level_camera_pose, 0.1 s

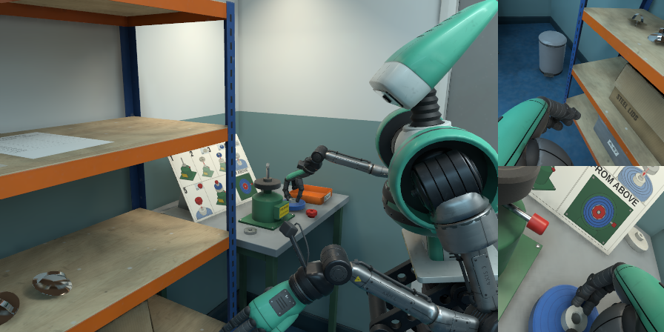R 181 526 1585, 0 100 0, -76 1 65, 23, tips 15 29 124, 23 67 125, 6 66 125, -10 43 56, -22 42 51. L -5 494 726, -40 71 58, 71 -16 69, 96, tips 15 12 123, 21 -106 124, 4 -106 125, -13 -107 122, -28 -104 102. Base. Camera 569, 0 24 97, 100 0 0
R545632646500600500424501565023t500500500i500500500m500500500r500500500l500500500 L499623432460571558571484569096t500500500i500500500m500500500r500500500l500500500 B500500500

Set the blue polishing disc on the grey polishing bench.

R545634646500600500424500565009t500502500i501499499m500499499l501499501 L499623431
